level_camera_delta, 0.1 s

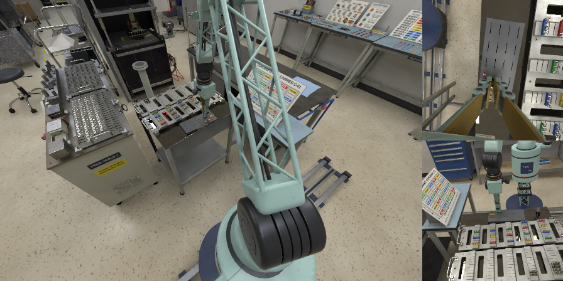R -39 726 839, 0 100 0, -57 0 82, 6. Camera 795, 0 77 64, 100 0 0

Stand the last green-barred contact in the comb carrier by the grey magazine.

R484468508500499500494
